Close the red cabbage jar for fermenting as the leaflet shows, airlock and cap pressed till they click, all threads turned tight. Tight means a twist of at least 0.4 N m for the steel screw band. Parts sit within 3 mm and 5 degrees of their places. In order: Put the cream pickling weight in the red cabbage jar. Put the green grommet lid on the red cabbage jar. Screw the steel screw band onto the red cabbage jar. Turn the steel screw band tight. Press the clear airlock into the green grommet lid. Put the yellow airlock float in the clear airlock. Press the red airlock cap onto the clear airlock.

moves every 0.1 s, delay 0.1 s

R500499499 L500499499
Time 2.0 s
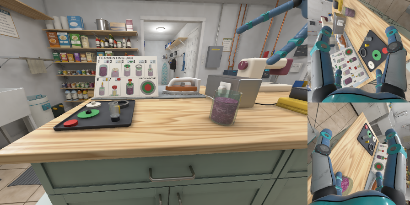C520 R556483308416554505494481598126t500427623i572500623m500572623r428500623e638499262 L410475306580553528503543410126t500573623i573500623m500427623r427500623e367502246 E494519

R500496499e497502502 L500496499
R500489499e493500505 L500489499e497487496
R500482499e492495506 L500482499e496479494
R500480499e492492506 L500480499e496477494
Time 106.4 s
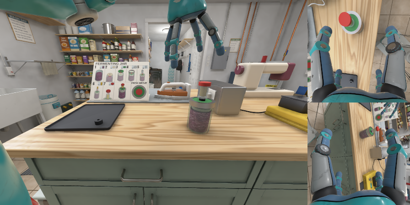C520 R597485243446554564567481572126t500427623i572500623m500572623r428500623e620507158 L524493327526594519572494431126t500573623i573500623m500427623r427500623e445458342 E540519

done
